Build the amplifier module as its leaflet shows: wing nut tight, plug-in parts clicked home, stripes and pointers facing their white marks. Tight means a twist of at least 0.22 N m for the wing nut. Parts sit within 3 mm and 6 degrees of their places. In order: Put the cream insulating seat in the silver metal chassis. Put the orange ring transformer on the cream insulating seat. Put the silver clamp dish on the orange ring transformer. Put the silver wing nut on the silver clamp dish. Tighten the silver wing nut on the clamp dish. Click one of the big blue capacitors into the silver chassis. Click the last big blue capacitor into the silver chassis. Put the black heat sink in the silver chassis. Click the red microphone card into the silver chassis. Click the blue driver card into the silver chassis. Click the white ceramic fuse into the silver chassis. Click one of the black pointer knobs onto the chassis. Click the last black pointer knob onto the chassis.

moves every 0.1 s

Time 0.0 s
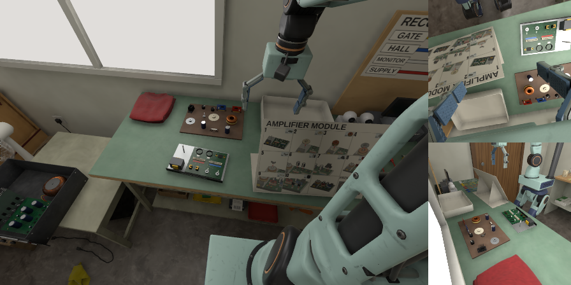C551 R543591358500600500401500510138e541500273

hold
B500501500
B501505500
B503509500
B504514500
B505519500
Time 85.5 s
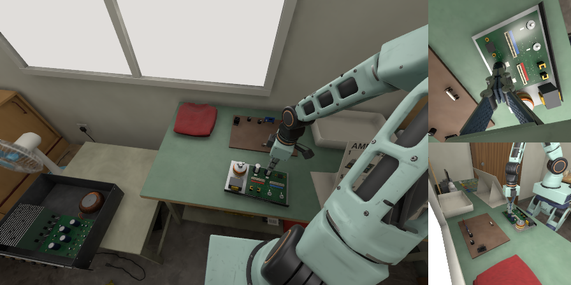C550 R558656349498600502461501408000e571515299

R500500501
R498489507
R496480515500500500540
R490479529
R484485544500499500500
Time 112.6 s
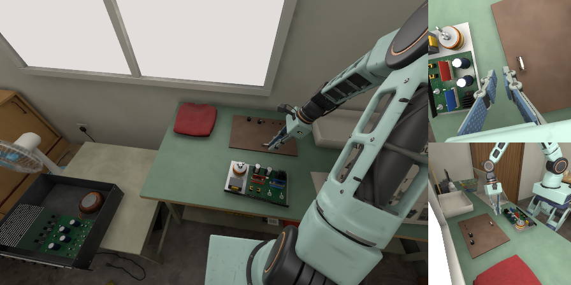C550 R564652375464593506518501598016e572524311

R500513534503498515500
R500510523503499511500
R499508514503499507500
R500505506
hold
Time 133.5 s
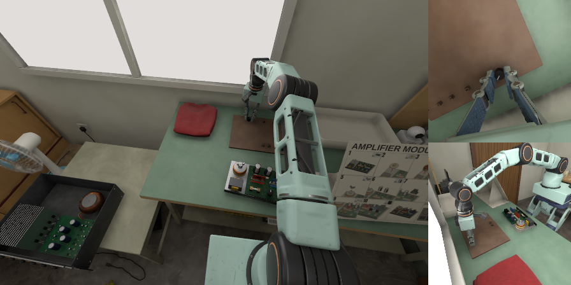C551 R548664430501600501409501541020e547569346

R500486499
R501476496
R502470490500498500500
R505468474499495500500e513453481
R507471457499493501500
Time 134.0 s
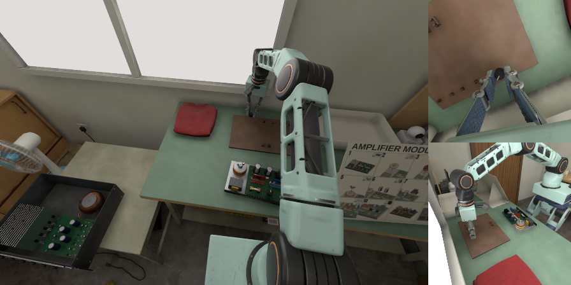C551 R549652424501600501407501537020e550555341

R509476445499491501500
R510482438499488500500
R511489434499485500500
R511493434498484500500
R511497434498484500500
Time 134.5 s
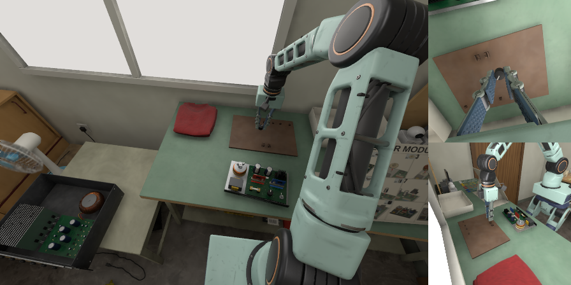C550 R554643392501600502401501515020e557524318

R511499434498484501500
R512502433498483501500
R512504434498483500500e507478461
R512506433499483500500
R511506434499484500500
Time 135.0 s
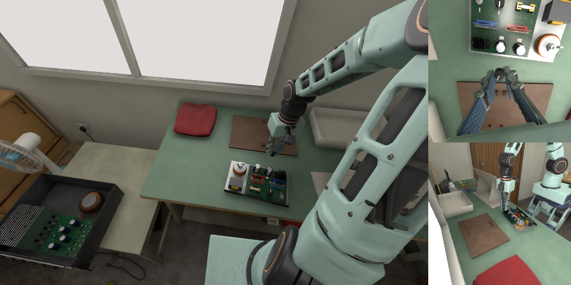C551 R560645356501600501401501484020e560510296

R511508436499484500500
R510510441498486500500
R508510451498489500500
R506509462499491500500
R504508473499494500500
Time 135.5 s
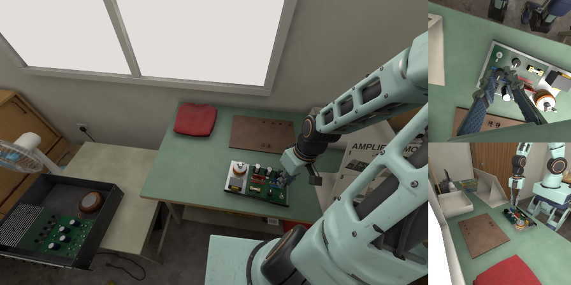C551 R565650327500600501408500460020e559504282

R503506482499496500500
R502503493
hold
R500500500
hold
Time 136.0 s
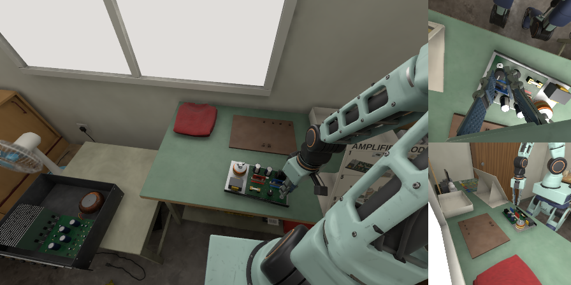C551 R566651322500600500410500457020e559504281

hold
R500505500
R499511500500501500500
R499516500
R499517500
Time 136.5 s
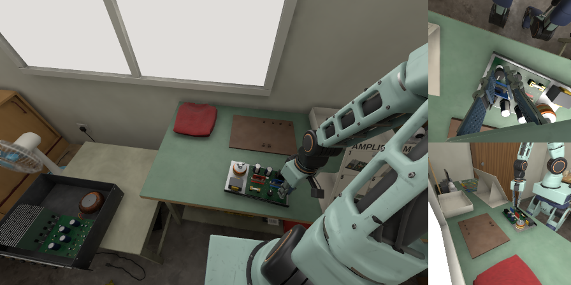C551 R566657322500600499409500458020e562506286

R500514500
R500509500
R500507500
R500508500
R500508500
